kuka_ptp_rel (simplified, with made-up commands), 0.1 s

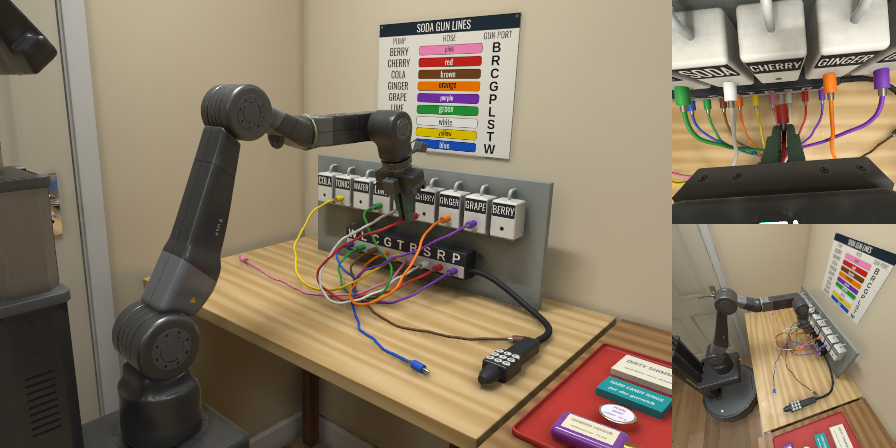R joints 2 32 56 1 74 -3, 677 -81 200, 31 1 -95, 2 -100 0, 8. Torso joints 264. Base. Camera -368 -861 501, 70 68 -24, 70 -72 1

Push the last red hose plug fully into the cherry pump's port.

GRIP(0.0)
